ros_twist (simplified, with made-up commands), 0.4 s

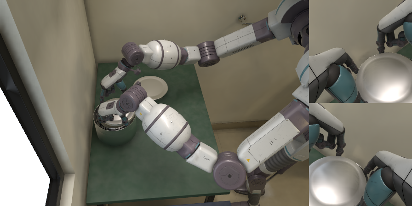R 862 22 162, -5 13 -99, 94 35 0, 73, tips 19 -5 153, 20 119 155, 9 56 79. L 842 155 162, 0 -14 -99, -100 3 0, 68, tips 20 4 154, 20 -113 155, 9 -56 79. Base. Camera 581 951 1141, 6 -69 -72, -100 -9 0

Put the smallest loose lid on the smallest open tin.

right_twist: {linear: {x: 0.000, y: 0.000, z: 0.000}, angular: {x: 0.00, y: 0.00, z: 0.00}}
right_gripper: {position: 0.058}
right_thumb: {thumb_x: 0.000, thumb_y: 0.000, thumb_z: 0.000}
right_index: {index_x: 0.000, index_y: 0.000, index_z: 0.000}
right_middle: {middle_x: 0.000, middle_y: 0.000, middle_z: 0.000}
left_twist: {linear: {x: 0.000, y: 0.000, z: 0.000}, angular: {x: 0.00, y: 0.00, z: 0.00}}
left_gripper: {position: 0.053}
left_thumb: {thumb_x: 0.000, thumb_y: 0.000, thumb_z: 0.000}
left_index: {index_x: 0.000, index_y: 0.000, index_z: 0.000}
left_middle: {middle_x: 0.000, middle_y: 0.000, middle_z: 0.000}
cmd_vel: {linear: {x: 0.039, y: -0.023}, angular: {z: 0.000}}
